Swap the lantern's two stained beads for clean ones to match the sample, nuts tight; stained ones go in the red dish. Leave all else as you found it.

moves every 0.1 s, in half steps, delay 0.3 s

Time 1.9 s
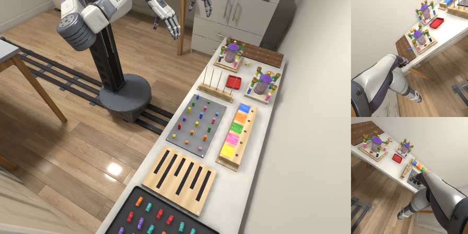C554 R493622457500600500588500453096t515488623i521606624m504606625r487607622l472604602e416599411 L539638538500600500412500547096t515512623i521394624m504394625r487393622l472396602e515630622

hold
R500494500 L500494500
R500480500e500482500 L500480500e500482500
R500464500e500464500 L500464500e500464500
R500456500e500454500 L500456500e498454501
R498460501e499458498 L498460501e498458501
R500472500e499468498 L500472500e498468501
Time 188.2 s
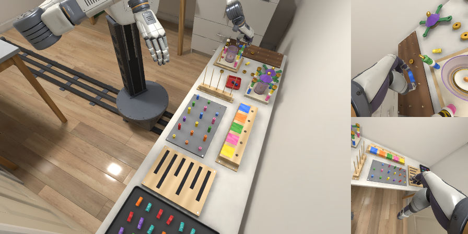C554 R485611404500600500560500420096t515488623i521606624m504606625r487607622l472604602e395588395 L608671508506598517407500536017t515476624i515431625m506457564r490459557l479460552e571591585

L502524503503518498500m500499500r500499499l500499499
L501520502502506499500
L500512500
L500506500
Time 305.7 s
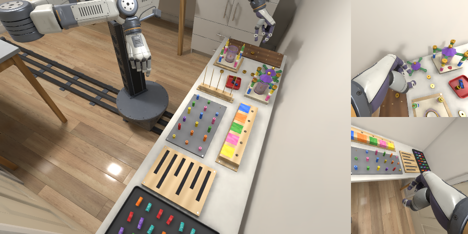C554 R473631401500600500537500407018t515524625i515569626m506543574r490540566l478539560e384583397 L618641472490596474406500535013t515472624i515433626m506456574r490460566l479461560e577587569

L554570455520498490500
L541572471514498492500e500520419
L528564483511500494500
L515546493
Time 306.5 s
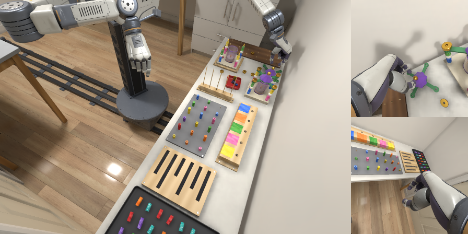C554 R473631401500600500537500407018t515524625i515569626m506543574r490540566l478539560e384583397 L638663456499600500406499535013t515472624i515433626m506456574r490460566l479461560e579593537

hold
L502506499
L503514500
L502518499
L502520499
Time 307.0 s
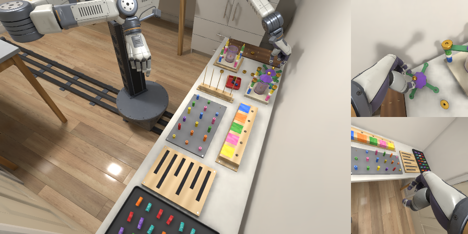C554 R473631401501600500537500407018t515524625i515569626m506543574r490540566l478539560e384583397 L638664456500600500406500535013t515472624i515433626m506456574r490460566l479461560e579593537

L502518499
L500514500
L500506500
L500502500
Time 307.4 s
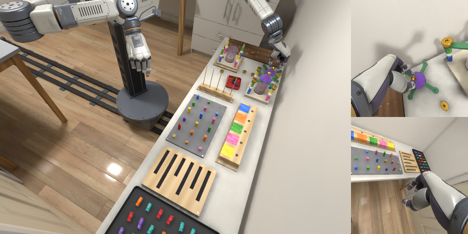C554 R473631401500600500537500407018t515524625i515569626m506543574r490540566l478539560e384583397 L639668456500600500406500535013t515472624i515433626m506456574r490460566l479461560e579595536

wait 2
Lt500496500i500506500
hold
Lt500496500i501506500
Lt500496500i501506500
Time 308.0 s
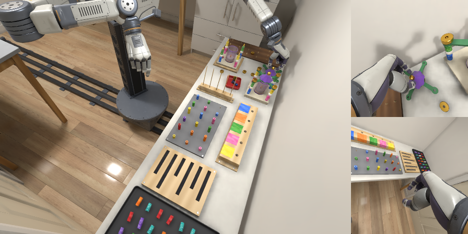C554 R473631401500600500537500407018t515524625i515569626m506543574r490540566l478539560e384583397 L639669456500600500406500535012t515472624i515433626m506456574r490460566l479461560e579596536

Li501505500
Lt500501500i500502499
Lt501494498i501507497m500500499r500500499l500500499
Lt501487496i502513495m500500497r500500497l500500497
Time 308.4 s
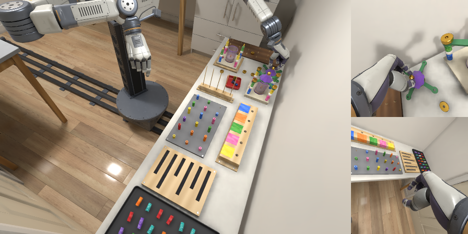C554 R473631401500600500537500407018t515524625i515569626m506543574r490540566l478539560e384583397 L639669456500600500406500535005t515468624i516440626m506456574r490460566l479461560e579596536

Lt502482494i503516494
Lm500500497r500500497l501500497
Lm500500497r500500497l501499497
Lm500500497
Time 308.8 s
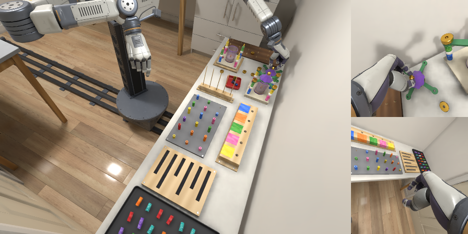C554 R473631401500600500537500407018t515524625i515569626m506543574r490540566l478539560e384583397 L639669456500600500406500535003t515467624i516442625m506456572r490460564l479461558e579596536

Lm500500497r500500497l500500498
Lm500500497r500500497l500500498
L500498500
L500494500m500500497r499499497l500499498
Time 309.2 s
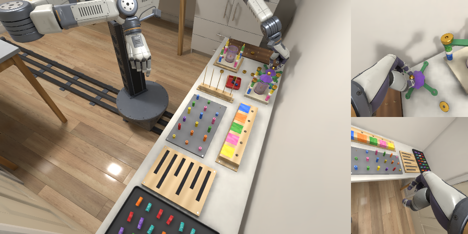C554 R473631401500600500537500407018t515524625i515569626m506543574r490540566l478539560e384583397 L639669456500600500406500535002t515467624i517442625m506456568r491460561l479460554e579596536

L500484500
L500474500t503484495m500500497
L498462501
L494450502m500499499r500499499l500499499
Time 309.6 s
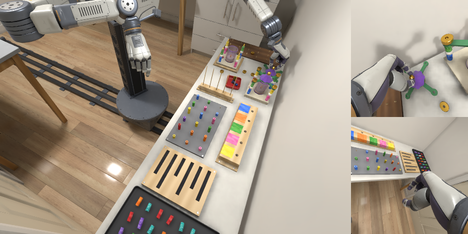C554 R473631401500600500537500407018t515524625i515569626m506543574r490540566l478539560e384583397 L639668456500600500406500535002t515467624i517442625m506456565r490459557l479459552e579595536

L489438506e503468520
L479428512e502462529
L465424520
L448426528r500498499
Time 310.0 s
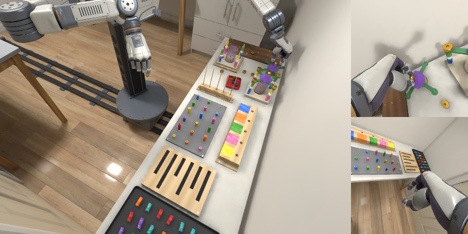C554 R473631401500600500537500407018t515524625i515569626m506543574r490540566l478539560e384583397 L637656457500600500406500535003t515466624i517442625m506455563r490458556l478458551e580591539

L433432535500498500500
L422440540
L415450544
L410460547e491486560
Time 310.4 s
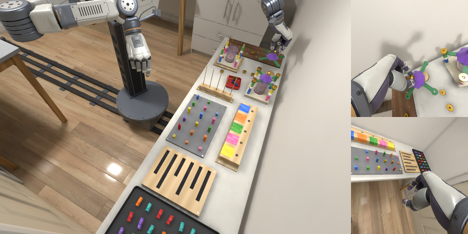C554 R473631401500600500537500407018t515524625i515569626m506543574r490540566l478539560e384583397 L628642462500600499406501534003t515466624i517442625m506455563r490457556l478458551e580584550

L407470550501498502500e490492559
L404480549e489498554
L406486548e489500544
L407494547
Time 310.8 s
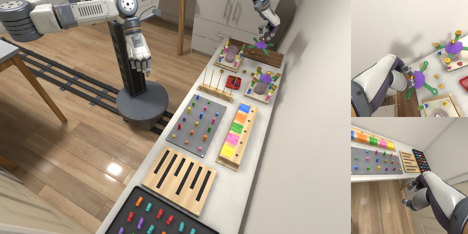C554 R473631401500600500537500407018t515524625i515569626m506543574r490540566l478539560e384583397 L609633471501600499406501533003t515466624i517442625m506455563r490457556l478458551e578582564

L422504540
L442514530
L465520517
L483522508
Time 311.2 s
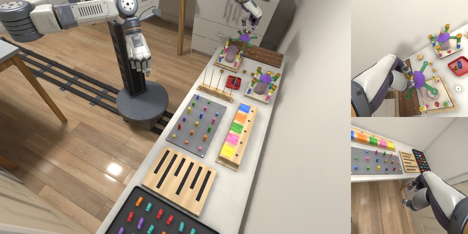C554 R473631401501600500537500407018t515524625i515569626m506543574r490540566l478539560e384583397 L591632481501600499406501533003t515466624i517442625m506455563r490457556l478458551e576583573

L494518502
L498510501501498502500
L500504500
hold
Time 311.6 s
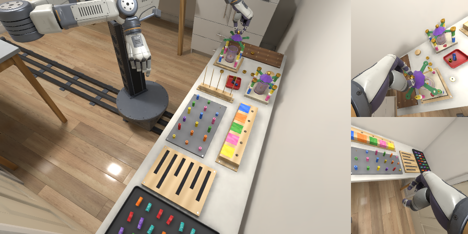C554 R473631401500600500537500407018t515524625i515569626m506543574r490540566l478539560e384583397 L586636483500600499406501533003t515466624i517442625m506455563r490457556l478458551e575584575

hold
L500508500500498500500t504484494
L498518501502496499500
L498528501500494497500
L500532500500492497500
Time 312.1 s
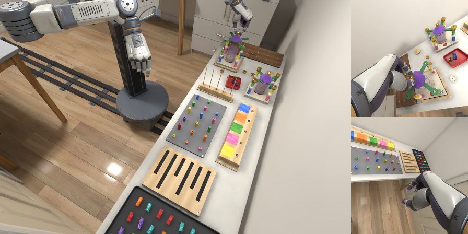C554 R473631401500600500537500407018t515524625i515569626m506543574r490540566l478539560e384583397 L586636483500600500405500532003t515466624i517442625m506455563r490457556l478458551e575584574

L500530500
L500522500502496499500
L501516502
L500510500
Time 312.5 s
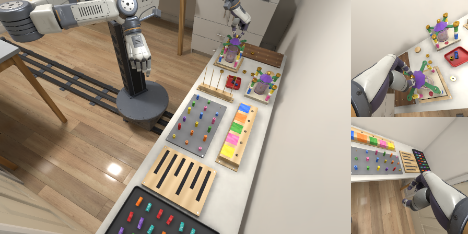C554 R473631401500600500537500407018t515524625i515569626m506543574r490540566l478539560e384583397 L586642483501600501404501528003t517466624i517442625m506455563r490457556l478458551e576586572

L498508501
hold
Lt501485495
hold
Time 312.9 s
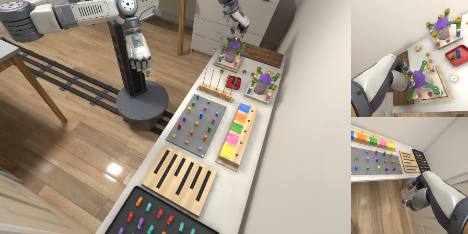C554 R473631401501600500537500407018t515524625i515569626m506543574r490540566l478539560e384583397 L586645483502600501404502527003t517466623i517442625m506455563r490457556l478458551e576586572

hold
L501498502
L501488502
L500476500
L498466501e498486504
L500464500e498484501
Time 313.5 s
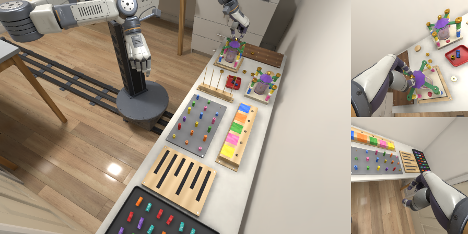C554 R473631401500600500537500407018t515524625i515569626m506543574r490540566l478539560e384583397 L586644484502600501404501527003t517466624i517442625m506455563r490457556l478458551e576586572

L500470500
L500482500
L500492500
hold
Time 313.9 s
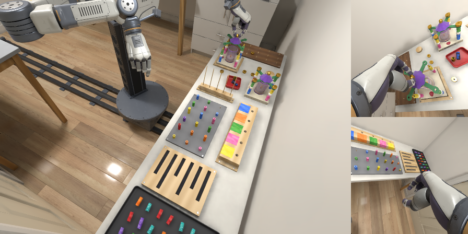C554 R473631401501600500537500407018t515524625i515569626m506543574r490540566l478539560e384583397 L586638484502600501404501527003t517466624i517442625m506455563r490457556l478458551e576584572

hold
hold
L500508500499504498500
L500518500499506498500
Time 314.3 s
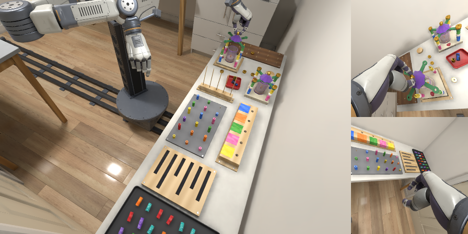C554 R473631401500600500537500407018t515524625i515569626m506543574r490540566l478539560e384583397 L586636484502600501404501527003t517466624i517442625m506455563r490457556l478458551e576583572

L500528500500510497500
L500532500500510497500
L498530501500508497500
L498524501499506498500
L500516500
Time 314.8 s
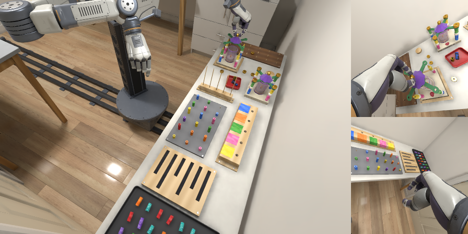C554 R473631401500600500537500407018t515524625i515569626m506543574r490540566l478539560e384583397 L586640484503600501405503532003t517466624i517442625m506455563r490457556l478458551e576585573

L501512502500500500500
L500506500
hold
L500500500
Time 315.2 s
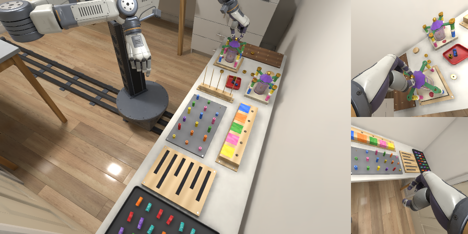C554 R473631401500600500537500407018t515524625i515569626m506543574r490540566l478539560e384583397 L586645484504600500406504535003t517466624i517442625m506455563r490457556l478458551e576586574

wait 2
L500504500
L500506500
L500510500
L500512500
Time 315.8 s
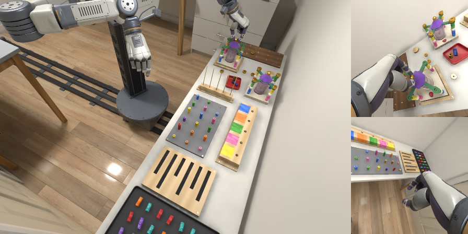C554 R473631401500600500537500407018t515524625i515569626m506543574r490540566l478539560e384583397 L586645484504600501406504535003t517466624i517442625m506455563r490457556l478458551e576587574

L500512500
L500508500
L500504500
L500502500t500485495
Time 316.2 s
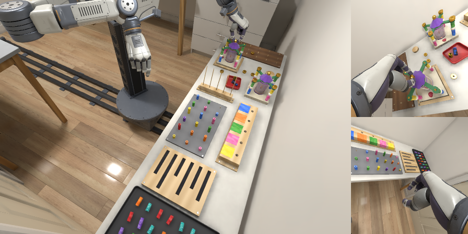C554 R473631401500600500537500407018t515524625i515569626m506543574r490540566l478539560e384583397 L586648484504600501406504535003t517466624i517442625m506455563r490457556l478458551e576587574

hold
hold
Lt500488497i501512496
Lt500496499i500504499
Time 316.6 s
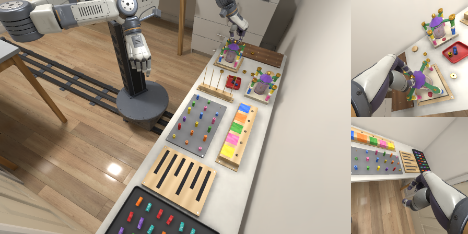C554 R473631401501600500537500407018t515524625i515569626m506543574r490540566l478539560e384583397 L586649484504600501406504535003t516466624i517442625m506455563r490457556l478458551e576587574

Lt500501500i500499500
Lt500503500i500497500
Lt500505500i500495500
Lt499508500i499491500m500502503r500502504l500502504
Lt500505500i499493500m500501504l500501503
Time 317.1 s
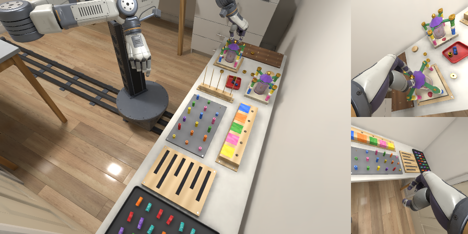C554 R473631401500600500537500407018t515524625i515569626m506543574r490540566l478539560e384583397 L586648484504600501406504535006t516468624i517440626m506455563r490457556l478458551e576587574

Lt500503500m500501507r500502507l501502506
Li499499500m500500506r500501504
L500496500t499500501m500500503r500500504l500500503
L500492500m500500502r500500502l500500502
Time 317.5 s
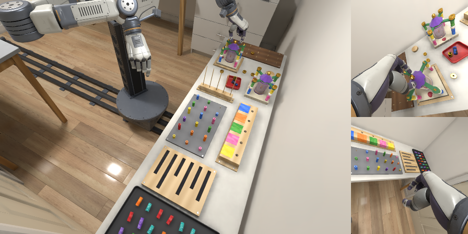C554 R473631401500600500537500407018t515524625i515569626m506543574r490540566l478539560e384583397 L586649484504600501406504535015t516475624i516432626m506456567r490459560l478460555e576587574

L500482500m500500502r500500502l500500502
L501474502r500500502
L508474504500494500500m500500502
L522482508500486500500m500500502r500501501
